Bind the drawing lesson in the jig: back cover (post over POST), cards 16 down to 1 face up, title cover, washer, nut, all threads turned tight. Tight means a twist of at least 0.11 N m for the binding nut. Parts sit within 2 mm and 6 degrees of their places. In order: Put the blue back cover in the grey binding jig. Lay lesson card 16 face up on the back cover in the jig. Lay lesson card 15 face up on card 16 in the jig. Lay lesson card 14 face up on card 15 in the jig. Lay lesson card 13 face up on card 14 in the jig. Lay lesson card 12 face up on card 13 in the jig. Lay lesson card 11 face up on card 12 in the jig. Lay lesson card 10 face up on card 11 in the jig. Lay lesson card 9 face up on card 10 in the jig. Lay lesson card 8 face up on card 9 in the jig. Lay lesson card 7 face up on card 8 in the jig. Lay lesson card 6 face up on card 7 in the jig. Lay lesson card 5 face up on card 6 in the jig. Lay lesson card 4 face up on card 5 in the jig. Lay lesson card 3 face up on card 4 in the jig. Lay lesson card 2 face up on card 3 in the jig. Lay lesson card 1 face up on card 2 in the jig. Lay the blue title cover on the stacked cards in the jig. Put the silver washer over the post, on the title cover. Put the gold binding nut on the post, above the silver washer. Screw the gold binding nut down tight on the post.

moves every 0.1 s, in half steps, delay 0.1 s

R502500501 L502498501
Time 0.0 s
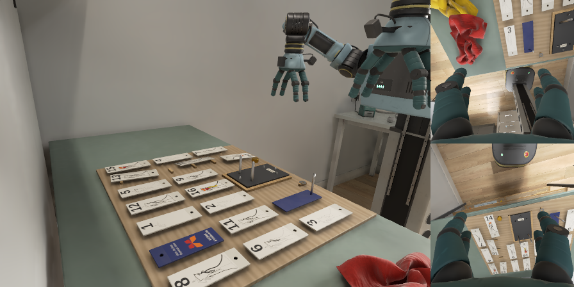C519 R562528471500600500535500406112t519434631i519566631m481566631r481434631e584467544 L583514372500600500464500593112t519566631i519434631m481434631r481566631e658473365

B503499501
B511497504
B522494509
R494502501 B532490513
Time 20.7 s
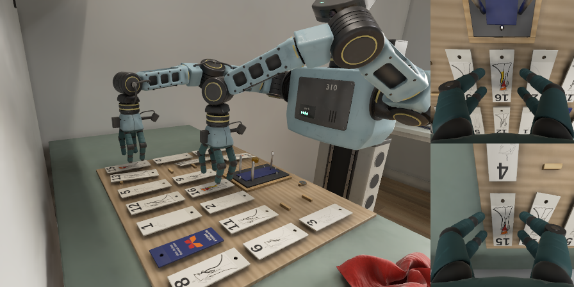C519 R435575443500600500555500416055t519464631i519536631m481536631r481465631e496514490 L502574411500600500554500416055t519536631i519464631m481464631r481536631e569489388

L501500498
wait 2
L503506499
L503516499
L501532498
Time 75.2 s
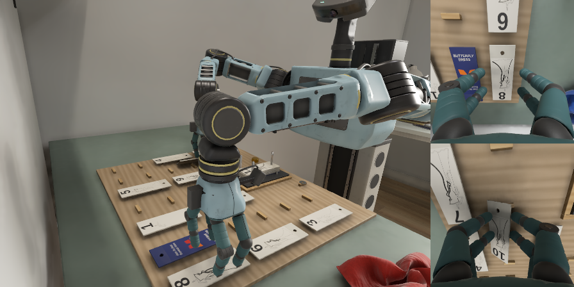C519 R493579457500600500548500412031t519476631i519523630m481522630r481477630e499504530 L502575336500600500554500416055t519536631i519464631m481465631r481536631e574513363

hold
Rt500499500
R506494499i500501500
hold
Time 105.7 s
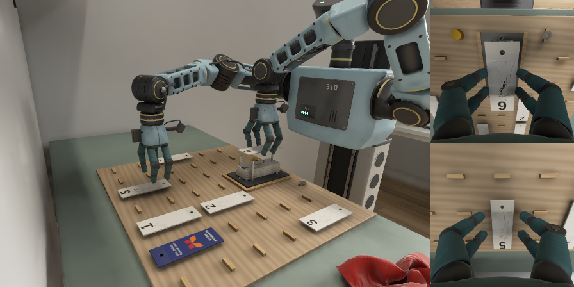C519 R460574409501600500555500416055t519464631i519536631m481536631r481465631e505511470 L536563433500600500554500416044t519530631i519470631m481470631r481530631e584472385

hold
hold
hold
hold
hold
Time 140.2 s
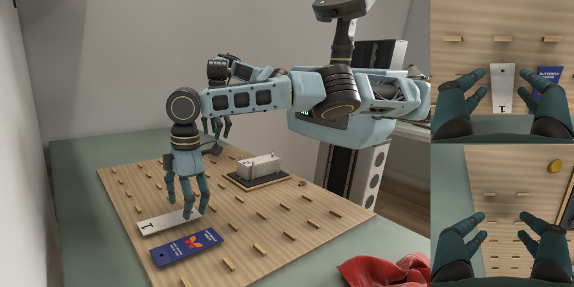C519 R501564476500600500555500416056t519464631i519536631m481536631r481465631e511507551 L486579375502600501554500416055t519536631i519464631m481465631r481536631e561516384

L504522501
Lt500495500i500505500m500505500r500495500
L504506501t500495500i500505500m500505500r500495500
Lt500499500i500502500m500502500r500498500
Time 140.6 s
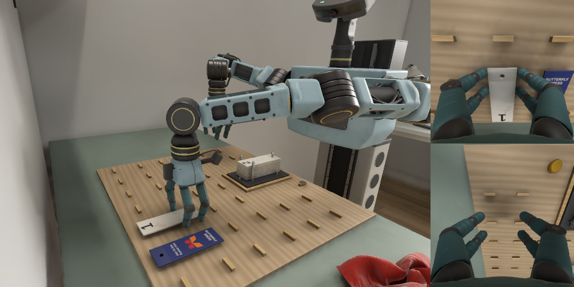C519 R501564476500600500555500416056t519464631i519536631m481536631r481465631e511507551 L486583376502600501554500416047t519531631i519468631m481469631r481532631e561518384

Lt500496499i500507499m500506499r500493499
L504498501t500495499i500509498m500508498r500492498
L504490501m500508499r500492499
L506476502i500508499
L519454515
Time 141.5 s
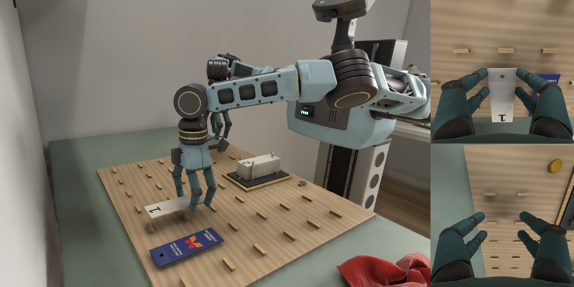C519 R501565476500600500555500416056t519464631i519536631m481536631r481465631e511507552 L490575381501600500554499416044t519530631i519470631m481470631r481530631e565508378

L604456603
L604458606503498499500
L604460606
L604460606
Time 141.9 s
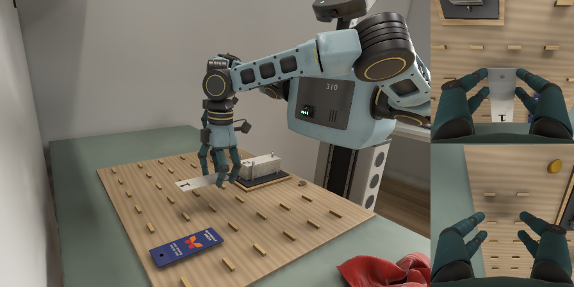C519 R501564476500600500555500416056t519464631i519536631m481536631r481465631e511507552 L505568397500600500554500416044t519530631i519470631m481470631r481530631e574494372

L604464606501500498500
L606472607500500500500
L606482607
L608490608e523450533
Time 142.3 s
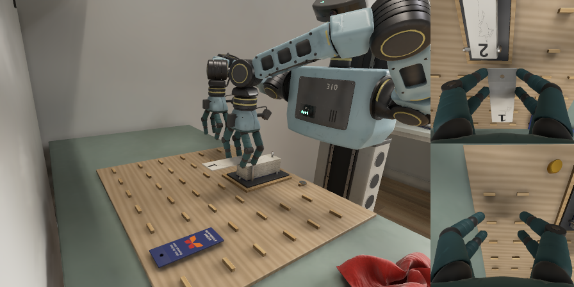C519 R501565476500600500555500416056t519464631i519536631m481536631r481465631e511507551 L521563413500600500555500416044t519530631i519470631m481470631r481530631e580484372

L606494607e525438556
L599498603e529426581
L588500590501500498500e535424594
L569500569e531438585
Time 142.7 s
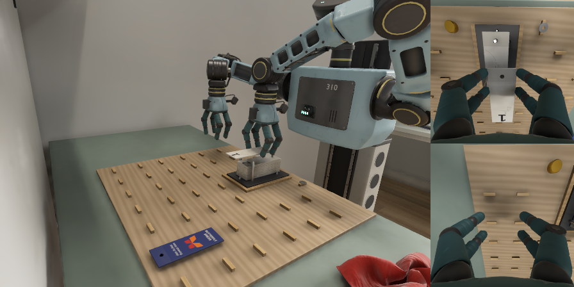C519 R501565476500600500555500416056t519464631i519536631m481536631r481465631e510507551 L536562430499600500554500416044t519530631i519470631m481470631r481530631e585474380

L550502547e524458563
L531506526e512478540
L515510513
L508512506
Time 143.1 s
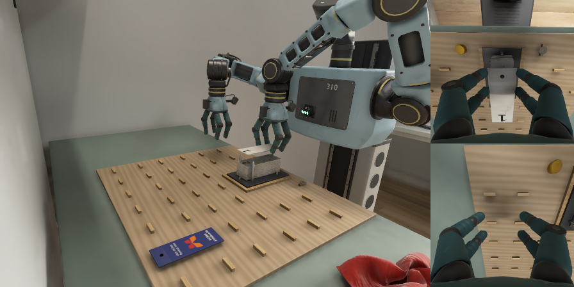C519 R501564476500600500555500416056t519464631i519536631m481536631r481465631e510507551 L543562437500600500555500416044t519530631i519470631m481470631r481530631e589466391

L503512502
hold
L503504499
hold
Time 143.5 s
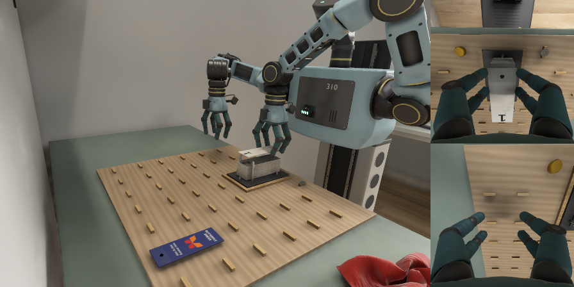C519 R501565476500600500555500416056t519464631i519536631m481536631r481465631e510507551 L544564438500600500555500416044t519530631i519470631m481470631r481530631e588466393

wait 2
L503502499
L503504499500502500500e504496512
L504508498e505494518
L504510498e502494521
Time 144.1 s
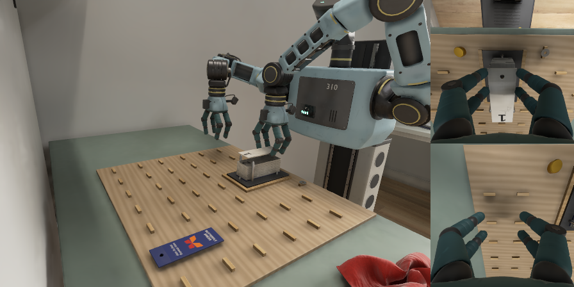C519 R501565476500600500555500416056t519464631i519536631m481536631r481465631e510507551 L544565438500600500554500416044t519530631i519470631m481470631r481530631e588466393

L503512499
L503514499
L501512498
hold
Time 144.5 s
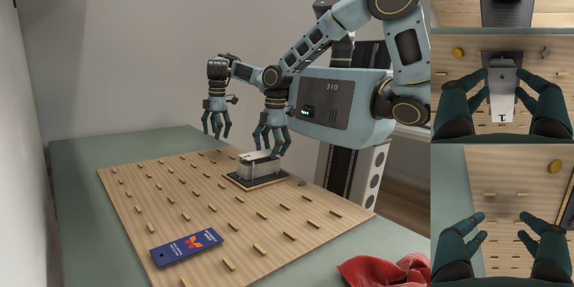C519 R501564476500600500555500416056t519464631i519536631m481536631r481465631e510507551 L544567438500600500554500416044t519530631i519470631m481470631r481530631e588465396

hold
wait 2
L503504499
L503508499
L504512501
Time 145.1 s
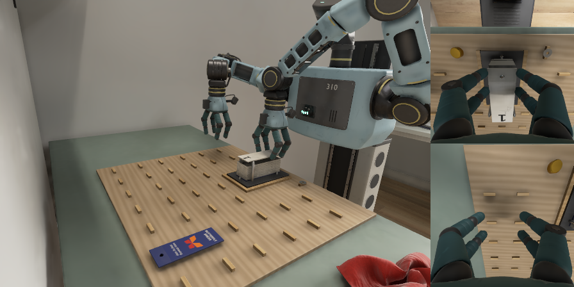C519 R501564476500600500555500416056t519464631i519536631m481536631r481465631e510507551 L544568438500600500554500416044t519530631i519470631m481470631r481530631e588466396

L504514501t500497500i500506499m500506499r500494499
L503512499t500499500i500502500m500502500r500498500
L503508499t500501500i500499500m500499500r500501500
Lt500503500i500497500m500497500r500503500
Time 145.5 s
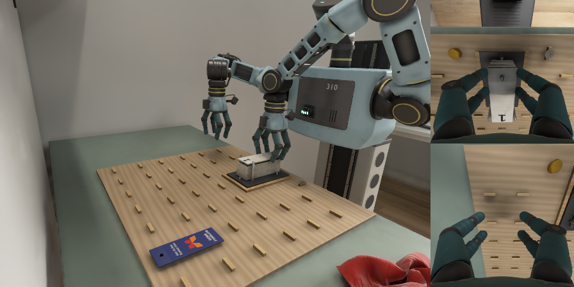C519 R501564476500600500555500416056t519464631i519536631m481536631r481465631e510507551 L544570438500600500554500416045t519530631i519470631m481470631r481531631e587466397

L503500499t500505500i500495500m500495500r500505500
L503488499
L501476496
L493458483m500498500
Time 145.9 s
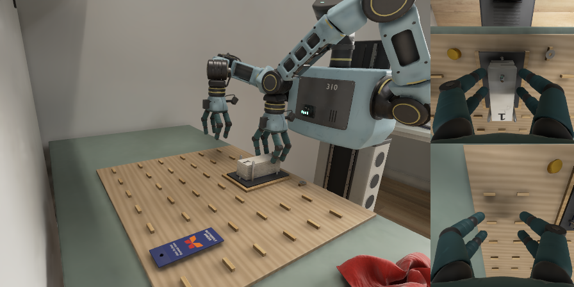C519 R501565476500600500555500416056t519464631i519536631m481536631r481465631e510507551 L544570438500600500554500416053t519535631i519466631m481466631r481535631e587466397

L481450465500504500500
L464458436500522500500
L450474414500546500500
L440488397499582502500
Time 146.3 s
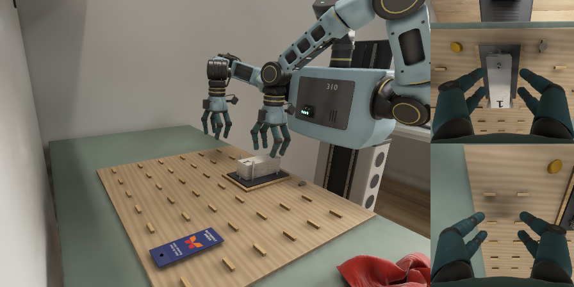C519 R501564476500600500555500416056t519464631i519536631m481536631r481465631e510507551 L541563434500600500551500414055t519535631i519464631m481464631r481536631e590465392

L437496391499610502500
L436500388499632502500
L435504387497640501500
L435508387497644501500
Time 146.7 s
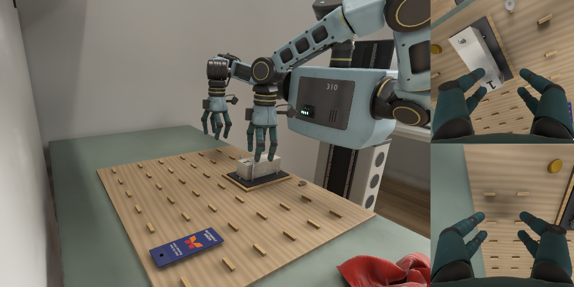C519 R501565476500600500555500416056t519464631i519536631m481536631r481465631e511507551 L531562418500600501504501400055t519536631i519464631m481464631r481536631e588473378

L435514387497646501500
L436518388499646502500
L436522388499646502500
L436526388498646503500
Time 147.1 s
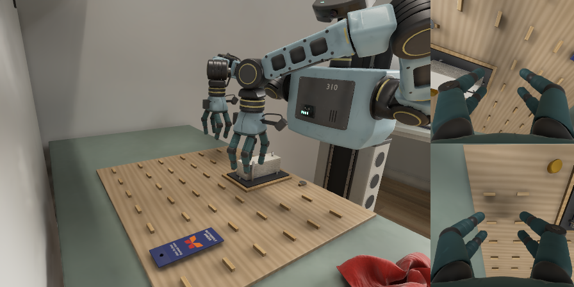C519 R501564476500600500555500416056t519464631i519536631m481536631r481465631e511507552 L521563401501600501433501426055t519536631i519464631m481464631r481536631e585485366

L436526388498646503500e477566477
L436526388498648503500
L437526391497648501500
L437526391497648501500
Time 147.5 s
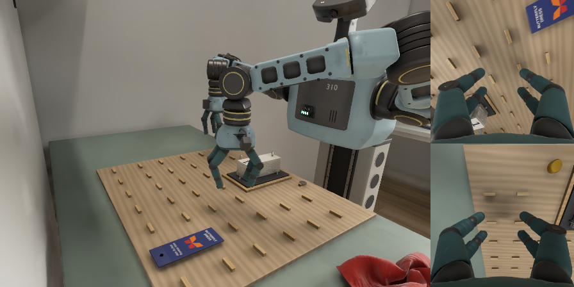C519 R501564476500600500555500416056t519464631i519536631m481536631r481465631e511508552 L511567383500600501400500494055t519536631i519464631m481464631r481536631e583496361

L437526391499644502500
L437526391498626503500
L437524394498600503500
L445522406497566505500
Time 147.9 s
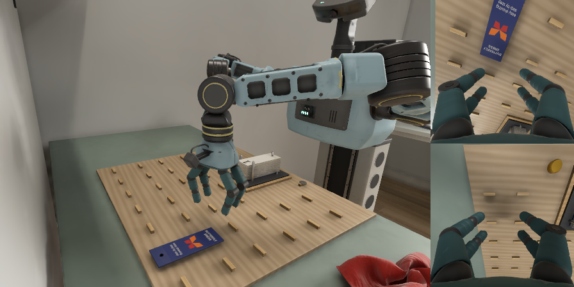C519 R501564476500600500555500416056t519464631i519536631m481536631r481465631e511508552 L501571366501600501424500565055t519536631i519464631m481464631r481536631e576506362

L456518423495536507500
L470512448
L483506469495506507500
L491504484
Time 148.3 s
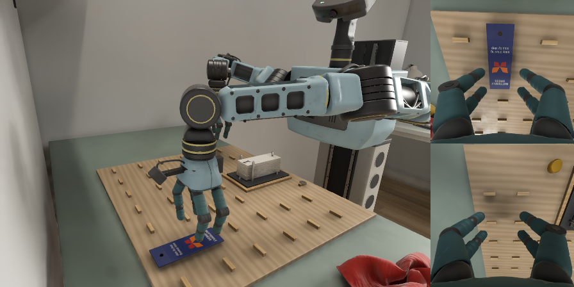C519 R501565476500600500555500416056t519464631i519536631m481536631r481465631e511508552 L493574353499600500445500583055t519536631i519464631m481464631r481536631e569515369

hold
hold
hold
hold
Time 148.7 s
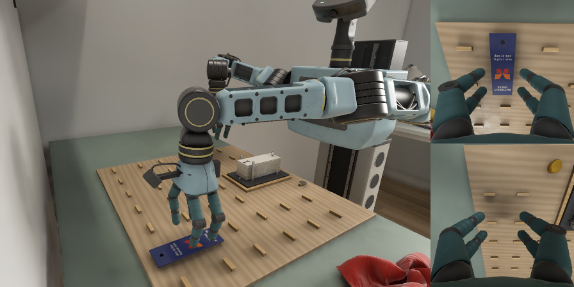C519 R501564476500600500555500416056t519464631i519536631m481536631r481465631e511508552 L491575351497600498445500584055t519536631i519464631m481464631r481536631e567516371

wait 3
L504498501
hold
hold
L504502501
L504508501
L504518501
L504528501
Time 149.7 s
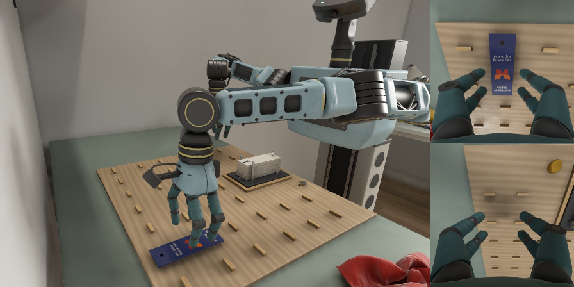C519 R501564476500600500555500416056t519464631i519536631m481536631r481465631e511508552 L491575351497600498445500584055t519536631i519464631m481464631r481536631e567516371

L504534501
L503536499
L502530501
L502522501t500495500i500505500m500505500r500495500
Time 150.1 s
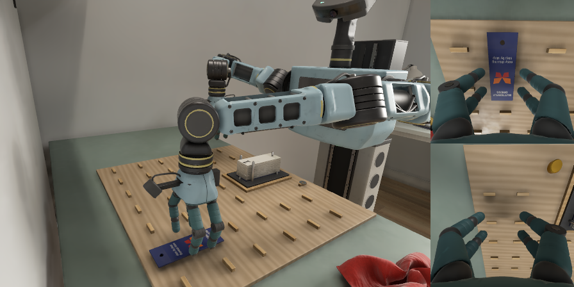C519 R501564476500600500555500416056t519464631i519536631m481536631r481465631e511508552 L491580351497600498445500584055t519536631i519464631m481464631r481536631e567519371

L503514502
L504508501t500495500i500505500m500505500r500495500
Lt500495500i500505500m500505500r500495500
Lt500499500i500502500m500502500r500498500
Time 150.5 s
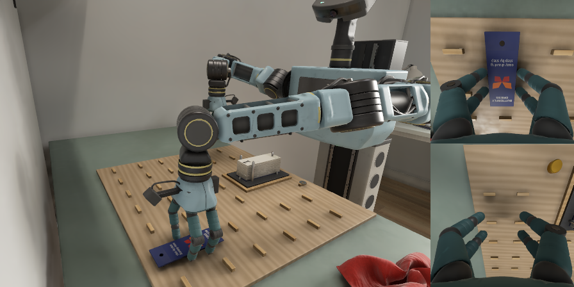C519 R501564476500600500555500416056t519464631i519536631m481536631r481465631e511508552 L491583351497600498445500584047t519531631i519468631m481468631r481532631e567520372

Lt500496500i500507499m500507499r500493499
Lt500495499i500509498m500508498r500491498
L504492501r500492498
L506480502500496500500
L509460511500484500500
L516444523500464500500m500507499
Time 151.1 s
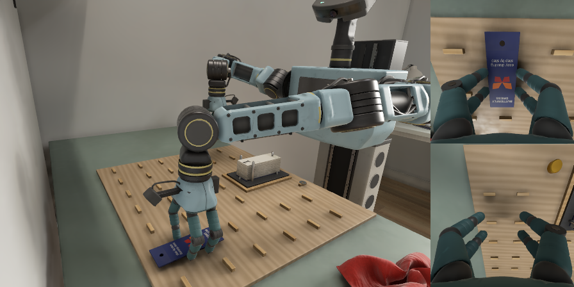C519 R501565476500600500555500416056t519464631i519536631m481536631r481465631e511508552 L491583351497600498445500584044t519530631i519470631m481470631r481530631e567520371

L531442550500436500500
L544448577500412500500e546428459
L556458595502390501500e547422464
L563464606502376501500e543426476
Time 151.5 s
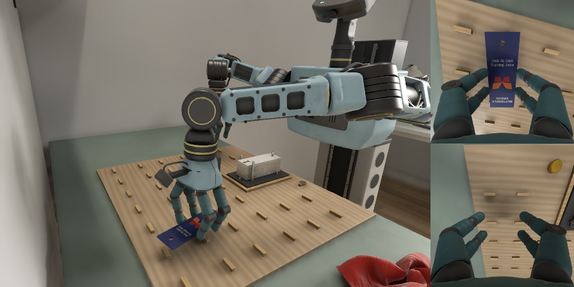C519 R501564476500600500555500416056t519464631i519536631m481536631r481465631e511508552 L494574357498600497425500566044t519530631i519470631m481470631r481530631e572512366

L565468610503366499500e533432491
L564468612503362499500
L564468612503360499500
L564468612503362499500
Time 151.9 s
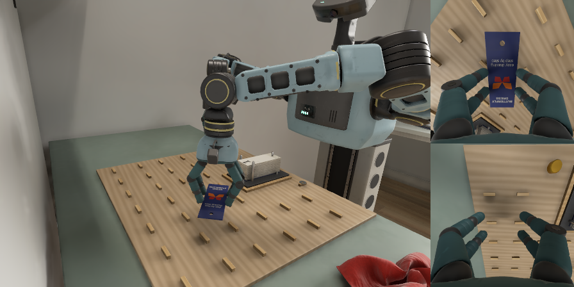C519 R501564476500600500555500416056t519464631i519536631m481536631r481465631e511507552 L503569374499600496400499504044t519530631i519470631m481470631r481530631e578500363

L564468612503362499500
L564470612504362498500
L564474612503360499500e512438540
L564482612503360499500e510436548
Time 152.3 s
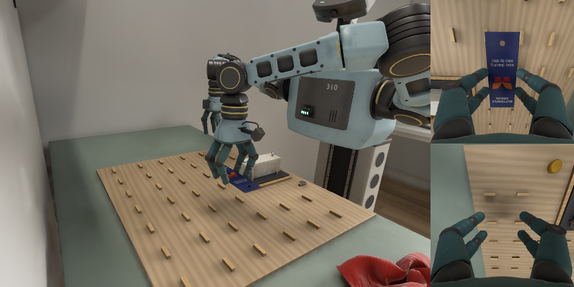C519 R501564476500600500555500416056t519464631i519536631m481536631r481465631e511507551 L512564391501600497423498436044t519530631i519470631m481470631r481530631e581490366

L565490613503360499500e509436555
L565494613503362499500e507440561
L565498613503368499500e507442568
L562500611503376499500e508446573
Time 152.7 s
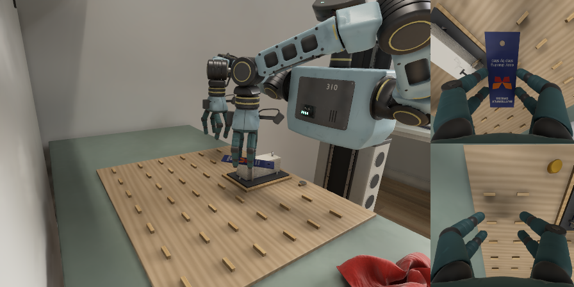C519 R501564476500600500555500416056t519464631i519536631m481536631r481465631e511507551 L521562409502600499487499401044t519530631i519470631m481470631r481530631e583480374

L558500603503396499500
L551500588503420499500
L538500568503450499500
L528500548
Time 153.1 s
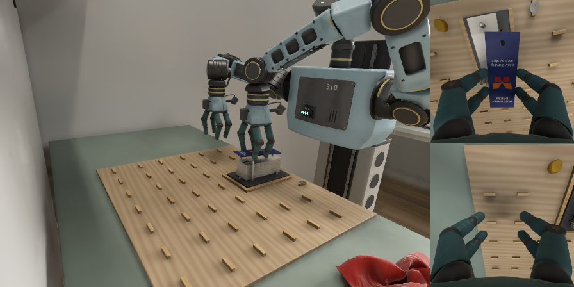C519 R501565476500600500555500416056t519464631i519536631m481536631r481465631e510507551 L530562425502600500544499410044t519530631i519470631m481470631r481530631e584472385

L517504529503488499500
L510508514
L507508505
L503508499
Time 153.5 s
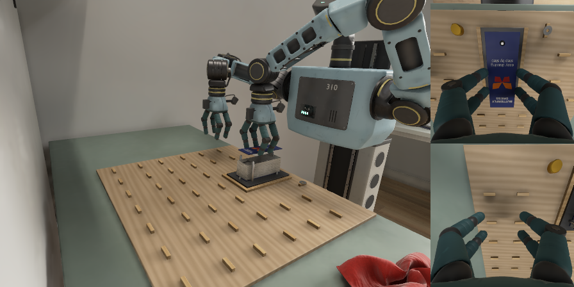C519 R501564476500600500555500416056t519464631i519536631m481536631r481465631e510507551 L533562431502600501555500416044t519530631i519470631m481470631r481530631e585470389

L503506499
L503506499
L503504499
hold
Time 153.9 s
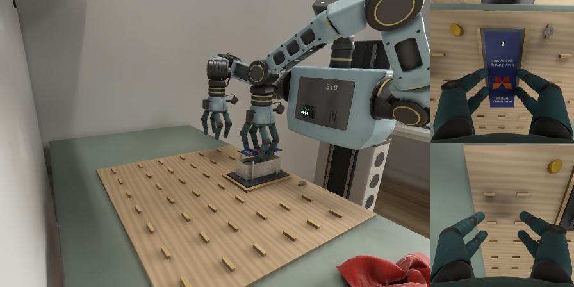C519 R501564476500600500555500416056t519464631i519536631m481536631r481465631e510507551 L533564431502600502555500416044t519530631i519470631m481470631r481530631e584471389

L503502499
hold
hold
hold
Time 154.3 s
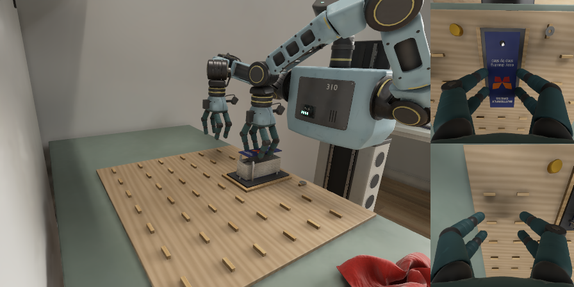C519 R501564476500600500555500416056t519464631i519536631m481536631r481465631e510507551 L533564431502600502555500416044t519530631i519470631m481470631r481530631e584471389

hold
hold
L501498498
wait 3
L499502497501500498500
L501504496502500497500
L501508496
L501510496
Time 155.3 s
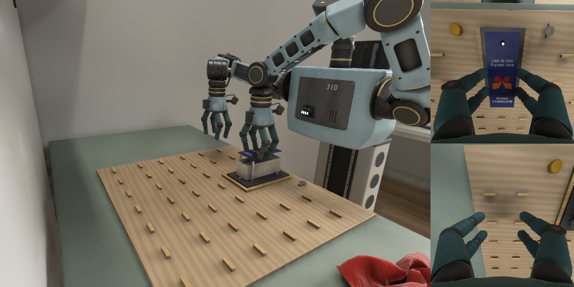C519 R501564476500600500555500416056t519464631i519536631m481536631r481465631e510507551 L533564431503600502555500416044t519530631i519470631m481470631r481530631e583471388

L501514498501500498500
L503516499
L503514499
hold
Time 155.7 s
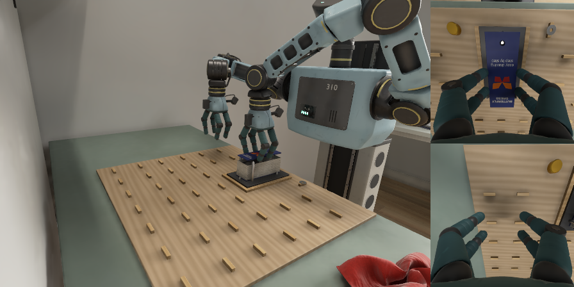C519 R501564476500600500555500416056t519464631i519536631m481536631r481465631e510507551 L533567431504600503555500416044t519530631i519470631m481470631r481530631e582472388

hold
hold
hold
R504498498500476500500t500510500i500490500m500490500r500505500e496510499 L503504499
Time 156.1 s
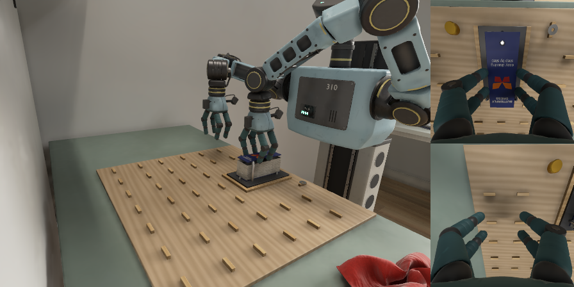C519 R501564476500600500555500416056t519464631i519536631m481536631r481465631e510507551 L533568430505600503555500416044t519530631i519470631m481470631r481530631e582473388

R504496498500450500500 L502510501t500497499i500506499m500505499r500495499
R506498495500410500500t500505500i500495500m500495500r500505500 L502512501t500499500i500502500m500502500r500498500
R507500493500378500500t500503500i500496500m500496500r500505500 L503510499t500501500i500499500m500499500r500501500
R510500490500356500500t500502500i500497500r500505500 Lt500503500i500497500m500497500r500503500
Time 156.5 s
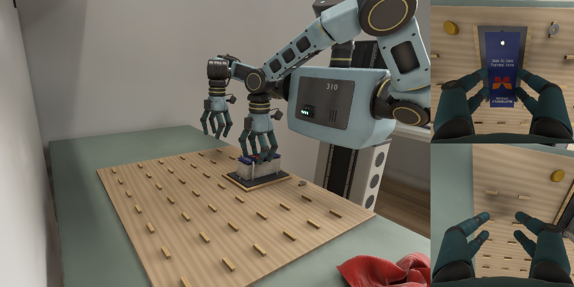C519 R501564475500600500571500430040t519472631i519528631m481528631r481469631e510509551 L533569431505600503555500416045t519530631i519470631m481470631r481530631e581473388

R510500485499346502500t500501500i500498500r500502500 L503500499t500505500i500495500m500495500r500505500
R512500482499342502500t500504499i500493498m500492498r500507498e491490484 L503488499
R515500479500342500500t500501500i500499500m500499500r500502500 L504474498
R517498475502342501500 L510456485
